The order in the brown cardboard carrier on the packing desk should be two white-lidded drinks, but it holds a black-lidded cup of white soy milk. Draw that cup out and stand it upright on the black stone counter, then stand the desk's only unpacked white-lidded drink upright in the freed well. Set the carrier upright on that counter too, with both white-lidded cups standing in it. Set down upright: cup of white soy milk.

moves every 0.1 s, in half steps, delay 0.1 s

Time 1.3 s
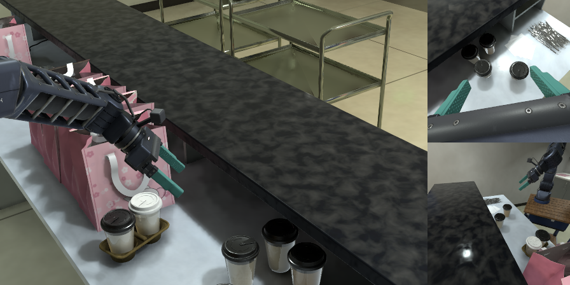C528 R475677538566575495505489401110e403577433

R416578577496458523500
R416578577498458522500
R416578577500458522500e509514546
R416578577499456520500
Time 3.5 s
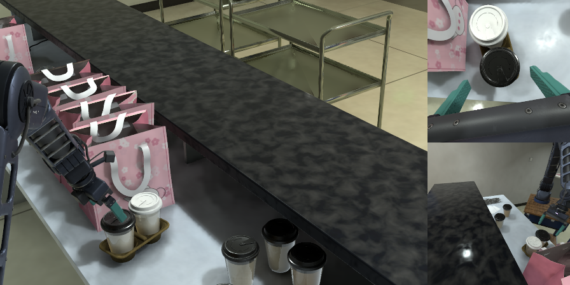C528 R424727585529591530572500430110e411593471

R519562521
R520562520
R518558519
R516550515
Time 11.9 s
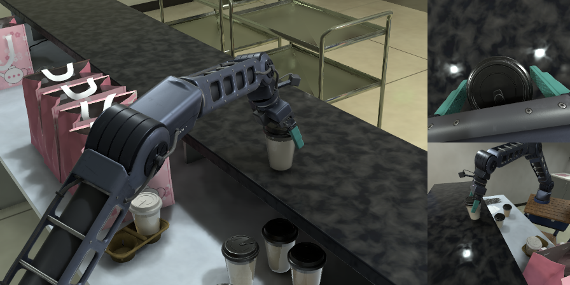C528 R540689604535591524555500417110e460622481

R497492497
R488472492
R477446483501500497500
R460422474503502497500
R444422465505504492500
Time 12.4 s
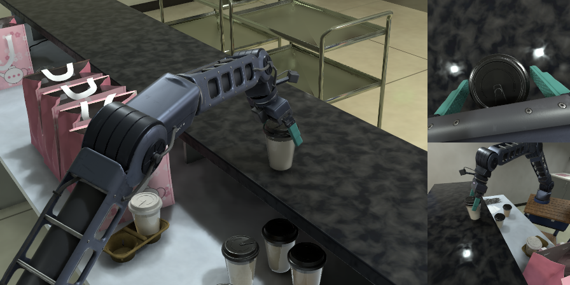C528 R538685603535590524555500417110e459619479

R425458455510510486500
R413504450513514478500
R407542447515516473500
R413562451517514470500
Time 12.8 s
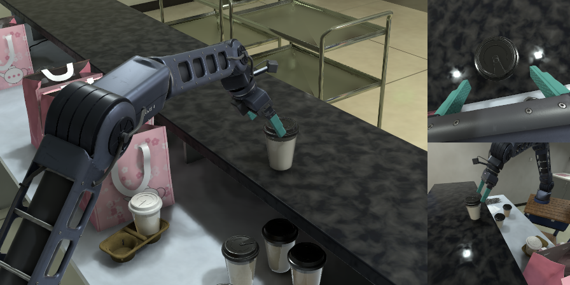C528 R526676596544586526551500414110e446604470

R421574459516512468500
R430582467516512468500e409474509
R440586478516510468500e418492531
R452590486515508466500e422508549
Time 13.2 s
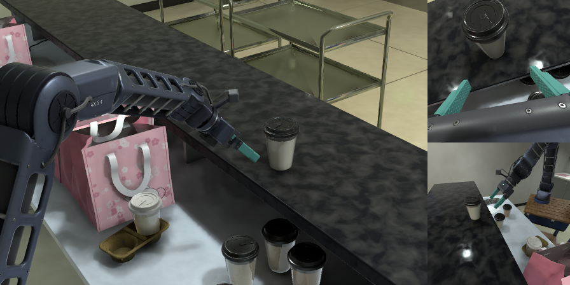C528 R511689588562572530544500410110e427594467

R461598498515504466500e424526571
R467604504516502464500e437542583
R477610513516500464500e449558596
R484612519518500463500e463576606
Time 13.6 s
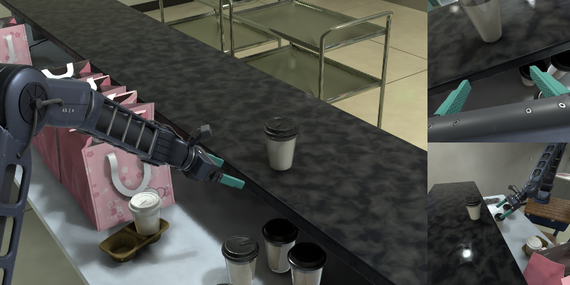C528 R504706587576555534541500409110e414598478

R498612529518500463500e479592615
R512612532518502463500
R532604539516506464500
R549594544513508467500
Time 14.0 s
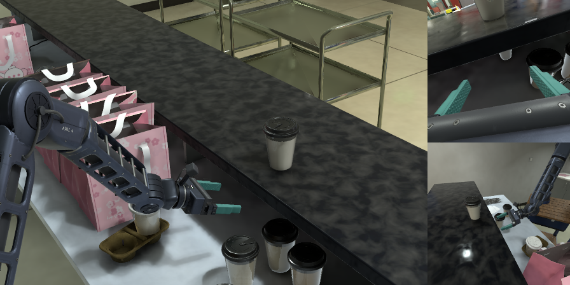C528 R503726591586533538540500409110e409613498

R567578547511510472500
R582566546510512477500
R594552546507516480500
R601542545506516483500
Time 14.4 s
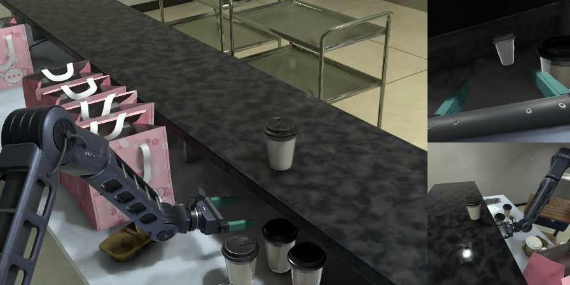C528 R514742599593514535535500406110e414636515

R604530542504518488500
R606524537503518490500
R607514528502518493500
R605510523500518496500
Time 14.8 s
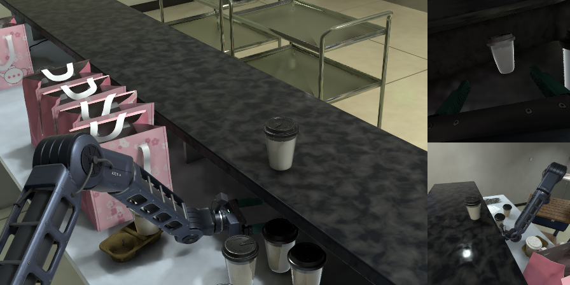C528 R532748607597504524524500403110e423655524

R593502514501516497500
R576500510500514500500
R546498504
R524498502
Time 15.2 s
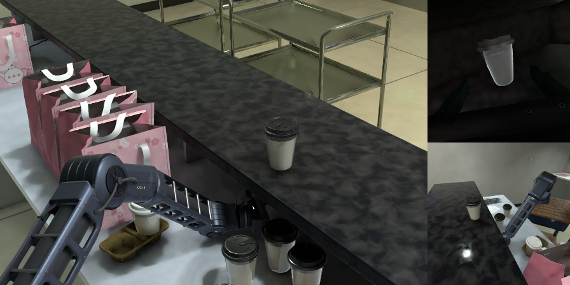C528 R549750610599502514514500401110e433668525

R504498500
hold
hold
R518500502
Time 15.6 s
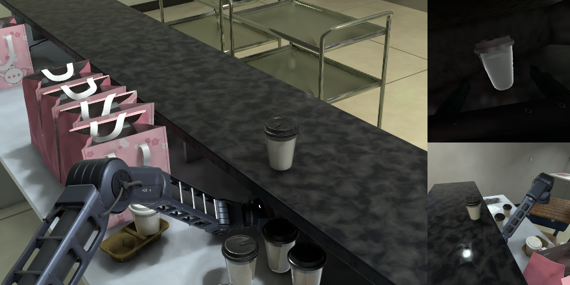C528 R552750610599502513513500401110e435669525

R538502505
R559504508
R565504508
R569502508500500500500
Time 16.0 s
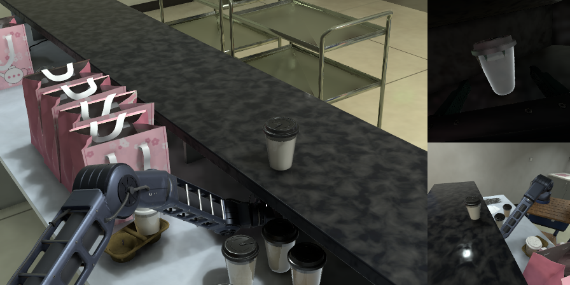C528 R559750611599502512512500401110e438673525

R563500508
R557502509
R547498506
R531502503
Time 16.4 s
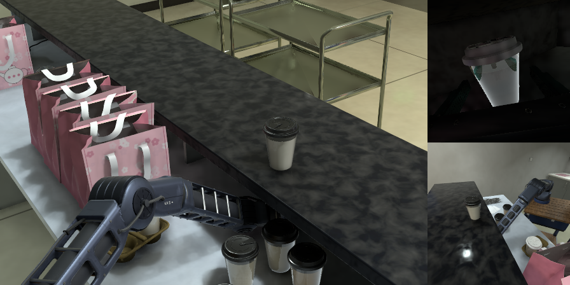C528 R570750613599502512512500401110e445680524

R513498501
hold
R500500500500500500495
hold
R500500500
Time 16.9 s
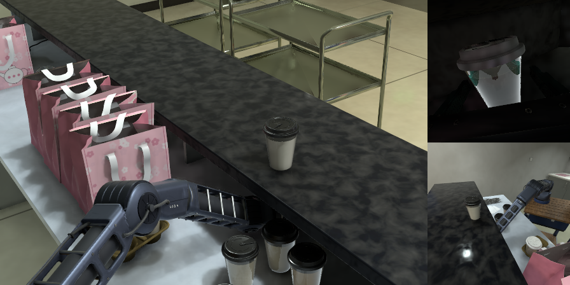C528 R573750613599502512512500401110e448682523

hold
hold
R500500500500500500495
hold
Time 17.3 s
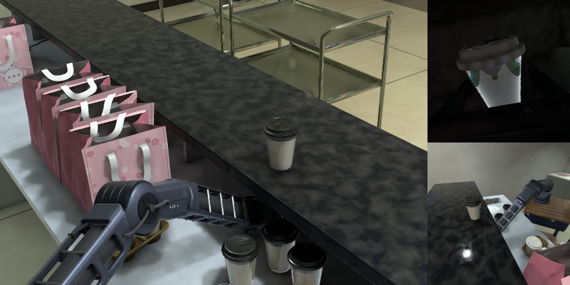C528 R573750613599502512512500401100e448683523

R500500500500500500495
hold
R500498500500500500495
hold
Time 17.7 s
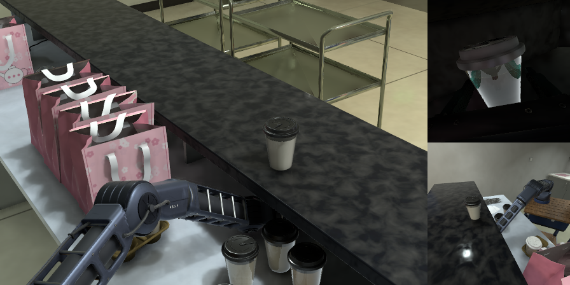C528 R573750613599502512512500401090e448683523

R500498500500500500495
hold
R500500500500500500495
hold
